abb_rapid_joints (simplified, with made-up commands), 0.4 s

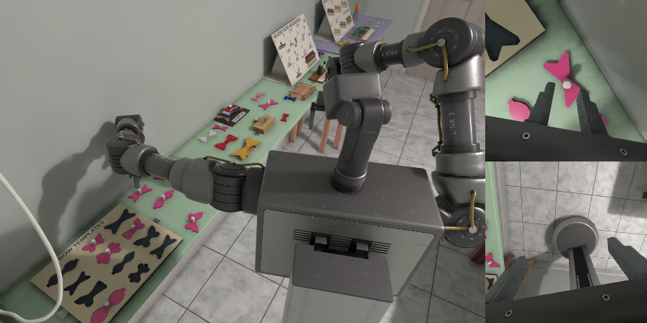R joints 149 -8 -132 99 -29 50 -157, 457 11 1309, 0 0 -100, 0 -100 0, 110. L joints 63 73 -74 56 -78 -10 4, 390 740 977, -7 15 -99, 93 37 -1, 32. Torso joints 883. Base. Camera -476 122 1953, 73 14 -66, 19 -98 0
T_ROB_R: MoveAbsJ [148.5,-8.2,-132.3,98.5,-28.6,50.3,-157.1], v10, fine, tool0;
T_ROB_R: g_MoveTo 110.0;
T_ROB_L: MoveAbsJ [63.0,72.9,-74.1,56.2,-78.5,-10.0,4.0], v10, fine, tool0;
T_ROB_L: g_MoveTo 31.8;
Set_torso [882.7];
Set_base [0.0,0.0,0.0];

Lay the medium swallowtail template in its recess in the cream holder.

T_ROB_R: MoveAbsJ [148.5,-8.2,-132.3,98.4,-28.6,50.4,-157.2], v10, fine, tool0;
T_ROB_L: MoveAbsJ [61.6,71.2,-75.0,53.5,-75.8,-9.9,2.4], v50, fine, tool0;
Set_base [-0.2,0.0,0.0];
